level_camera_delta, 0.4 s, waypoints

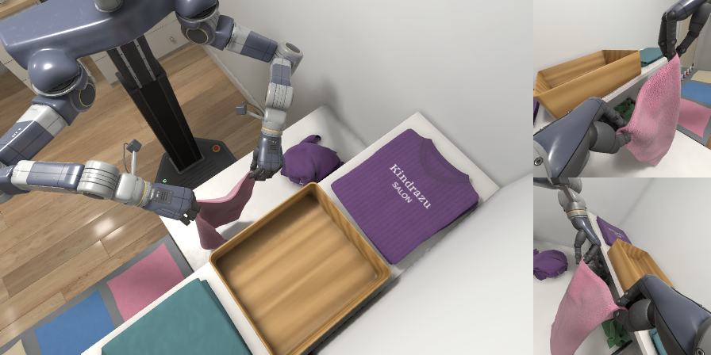R -197 804 240, 18 98 -3, 98 -19 -11, 0, tips 17 40 124, 22 51 126, 4 47 125, -12 47 122, -28 49 109. L -43 889 367, -41 89 -22, -21 14 97, 0, tips 16 -39 125, 22 -52 126, 5 -49 126, -12 -47 122, -27 -49 110. Base. Camera 1286, 0 93 37, 100 0 0

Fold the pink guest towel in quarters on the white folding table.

R507502486497525493500t504542474i496473486m502487493r500500500l500500500 L518473490496489478500t502476490i498514494m500508495r500500500l500500500 B500500500
